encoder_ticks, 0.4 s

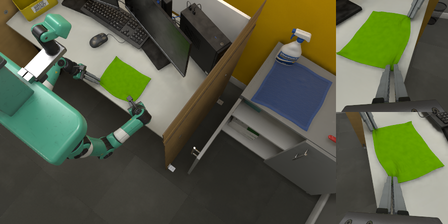R joints 16 5 101 -139 99 -76, 341 -134 757, 24 60 -76, 93 -36 1, 3. L joints 8 -2 109 -142 91 -66, 330 96 756, 30 -58 -76, -89 -45 -1, 9. Torso joints 213. Base. Camera 25 -615 2313, 24 18 -95, 60 -80 0
2232,2100,3200,465,3169,1179,3,2141,2027,3284,432,3084,1302,9,213,0,0,2048

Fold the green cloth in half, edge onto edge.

2229,2095,3200,459,3170,1183,0,2140,2023,3283,430,3085,1303,4,212,0,0,2048
